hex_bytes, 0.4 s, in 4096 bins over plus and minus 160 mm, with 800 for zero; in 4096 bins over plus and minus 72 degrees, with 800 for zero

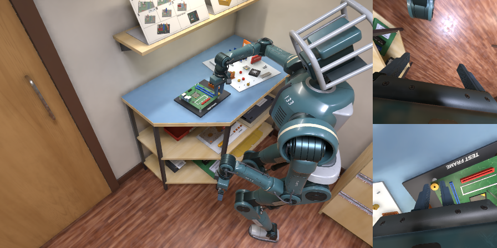R 169 839 1027, 0 100 0, -82 0 -58, 24. L 158 1027 541, 0 100 0, -31 0 -95, 110. Base. Camera 1697, -1 73 68, 100 2 0

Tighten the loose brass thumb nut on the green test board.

800800800804804276C8A800800800800800800000800800800
